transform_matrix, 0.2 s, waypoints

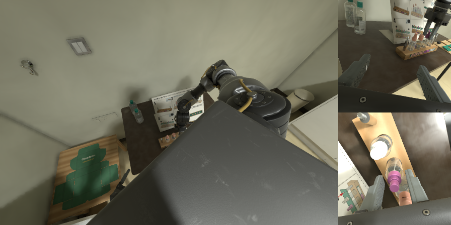R 310 -366 97, -1 0 -100, -83 56 1, 38. L 295 24 148, 47 -86 -22, -88 -48 0, 83. Base. Head -44 54. Camera 103 -51 864, 42 -41 -81, -70 -72 0
right matrix: -0.557 -0.830 -0.007 0.310 -0.830 0.557 0.001 -0.366 0.003 0.006 -1.000 0.097; gripper: 0.038
left matrix: 0.109 -0.878 0.465 0.295 -0.193 -0.478 -0.857 0.024 0.975 0.003 -0.221 0.148; gripper: 0.083
base: 0.000 0.000 0.000
head: -0.771 0.950

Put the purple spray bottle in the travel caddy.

right matrix: -0.557 -0.830 -0.005 0.310 -0.830 0.557 0.001 -0.366 0.002 0.005 -1.000 0.100
left matrix: 0.108 -0.878 0.465 0.295 -0.192 -0.478 -0.857 0.024 0.975 0.003 -0.221 0.148
head: -0.768 0.949
